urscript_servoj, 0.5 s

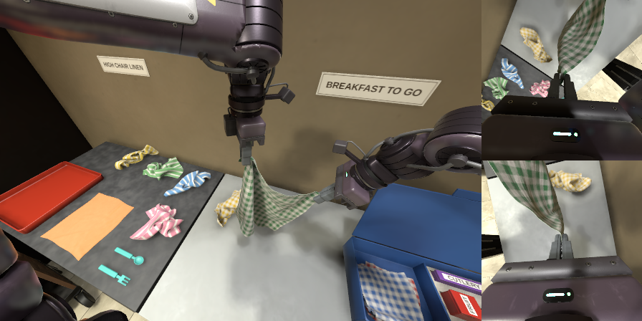R joints 116 61 -101 119 -66 23 81, 455 -140 317, 13 45 -88, 96 -26 0, 2. L joints 153 15 -126 99 -67 57 101, 443 71 433, 0 0 -100, -90 -43 0, 8. Torso joints 768. Base. Head 12 40. Camera 139 16 688, 75 16 -65, 21 -98 0
servoj([2.0286, 1.0690, -1.7614, 2.0684, -1.1511, 0.4081, 1.4087]) # right
rq_move(251) # right
servoj([2.6772, 0.2573, -2.1942, 1.7229, -1.1772, 0.9994, 1.7609]) # left
rq_move(236) # left
set_torso([0.768])
set_base([0.000, 0.000, 0.0000])
set_head([0.2109, 0.6994])

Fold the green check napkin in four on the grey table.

servoj([2.2936, 0.8982, -1.9204, 1.9646, -1.3980, 0.5617, 1.1856]) # right
rq_move(255) # right
servoj([2.6025, 0.2852, -2.1300, 1.7934, -1.1529, 0.9072, 1.6334]) # left
rq_move(245) # left
set_base([0.000, 0.000, 0.0002])
set_head([0.2119, 0.7018])
